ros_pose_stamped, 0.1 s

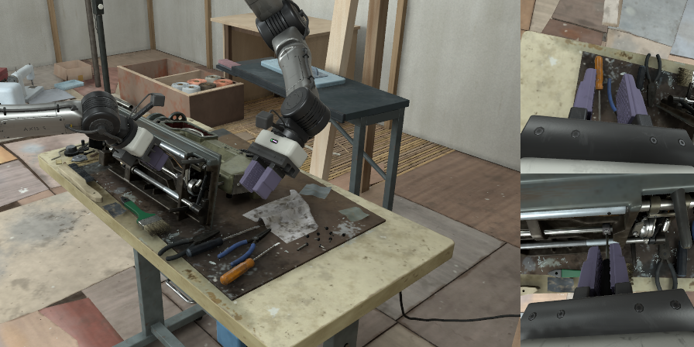R 79 123 158, -1 68 -74, 99 11 9, 11. L 349 175 181, 2 -74 -68, -100 -2 0, 28. Camera 1044 -418 640, -68 59 -43, 65 76 1
right_pose: {position: {x: 0.0792, y: 0.1231, z: 0.1577}, orientation: {x: -0.612, y: -0.703, z: -0.271, w: 0.242}}
right_gripper: {position: 0.0106}
left_pose: {position: {x: 0.3491, y: 0.1749, z: 0.1815}, orientation: {x: 0.655, y: -0.640, z: 0.288, w: 0.282}}
left_gripper: {position: 0.0276}

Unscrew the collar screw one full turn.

right_pose: {position: {x: 0.0789, y: 0.1259, z: 0.1552}, orientation: {x: -0.611, y: -0.703, z: -0.271, w: 0.241}}
right_gripper: {position: 0.0004}
left_pose: {position: {x: 0.3493, y: 0.1749, z: 0.1816}, orientation: {x: 0.654, y: -0.640, z: 0.288, w: 0.282}}
